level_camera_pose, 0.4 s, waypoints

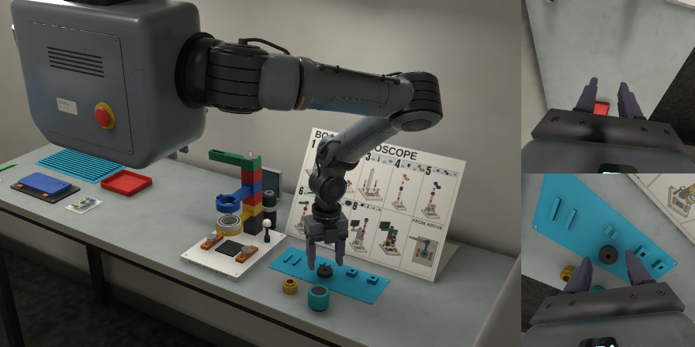R 138 872 1288, 0 100 0, 98 0 21, 60. L -250 736 1654, 0 100 0, -55 0 -84, 38. Base. Camera 914, -1 44 90, 100 2 0
R535718572500600500598500521060 L437684663500600500445500416038 B500500500

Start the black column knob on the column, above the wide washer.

R535725572
